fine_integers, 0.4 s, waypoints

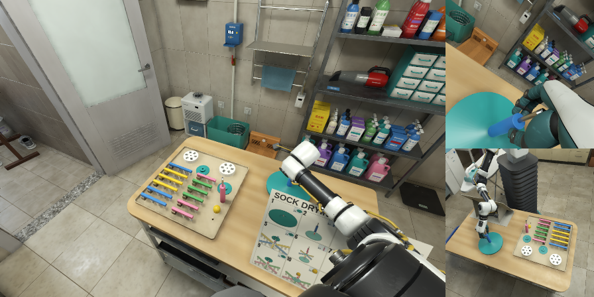R 404 -610 140, 0 0 -100, 51 -86 0, 18, tips 15 30 124, 23 64 125, 6 63 125, -10 43 56, -22 42 51. Base. Head -30 42. Camera 64 -50 790, 64 -37 -67, -50 -87 0
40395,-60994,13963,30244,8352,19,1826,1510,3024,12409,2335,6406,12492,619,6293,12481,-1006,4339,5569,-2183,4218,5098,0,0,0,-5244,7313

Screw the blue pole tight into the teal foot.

40418,-60937,14112,27973,14253,45,2557,1492,2695,12415,2340,6727,12501,619,6620,12492,-1022,4370,5552,-2138,4189,5136,-1,-2,-4,-5237,7315
